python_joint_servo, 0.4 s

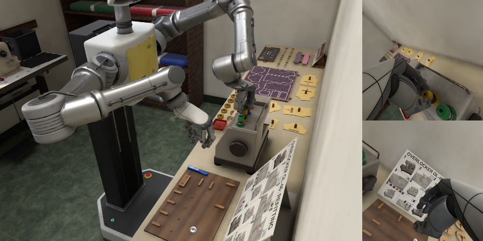R joints 64 88 -50 130 -109 74 -118, 494 -278 292, 0 0 -100, 100 1 0, 26, tips 15 30 134, 26 72 136, 6 71 135, -11 43 71. L joints 116 25 -107 86 -81 93 -38, 565 5 272, -1 0 -100, -39 -92 1, 13, tips 16 -34 134, 26 -65 135, 6 -62 135, -11 -46 61. Torso joints 710. Base. Camera 805 -996 894, -38 74 -55, 90 44 -4
right.servo_j([1.120, 1.536, -0.868, 2.274, -1.908, 1.290, -2.053])
right.gripper.move(0.026)
right.move_thumb(0.015, 0.030, 0.134)
right.move_index(0.026, 0.072, 0.136)
right.move_middle(0.006, 0.071, 0.135)
right.move_ring(-0.011, 0.043, 0.071)
left.servo_j([2.030, 0.436, -1.859, 1.495, -1.408, 1.618, -0.660])
left.gripper.move(0.013)
left.move_thumb(0.016, -0.034, 0.134)
left.move_index(0.026, -0.065, 0.135)
left.move_middle(0.006, -0.062, 0.135)
left.move_ring(-0.011, -0.046, 0.061)
torso.move(0.710)
base.move(0.000, 0.000, 0.000)

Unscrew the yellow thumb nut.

right.servo_j([1.121, 1.532, -0.868, 2.275, -1.910, 1.293, -2.051])
right.move_index(0.026, 0.071, 0.135)
left.servo_j([1.952, 0.349, -1.950, 1.146, -0.982, 1.817, -0.131])
left.gripper.move(0.000)
left.move_thumb(0.018, -0.056, 0.127)
left.move_index(0.024, -0.056, 0.132)
left.move_middle(0.006, -0.056, 0.132)
